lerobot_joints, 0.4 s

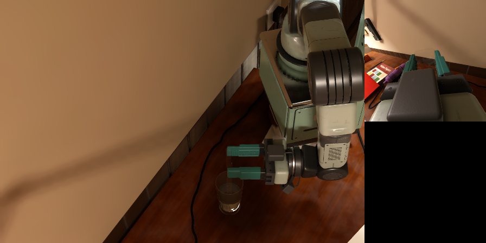R joints -74 61 7 131 92 -97 12, 264 225 205, 97 -23 2, -23 -97 0, 48. Camera 454 973 1371, -7 -61 -79, -98 20 -7
{"j1.pos": -74.2, "j2.pos": 61.1, "j3.pos": 7.2, "j4.pos": 130.7, "j5.pos": 92.3, "j6.pos": -97.1, "j7.pos": 11.6, "grip.pos": 51}

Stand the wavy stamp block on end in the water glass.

{"j1.pos": -74.7, "j2.pos": 70.0, "j3.pos": 6.3, "j4.pos": 125.0, "j5.pos": 91.8, "j6.pos": -96.7, "j7.pos": 14.8, "grip.pos": 41}
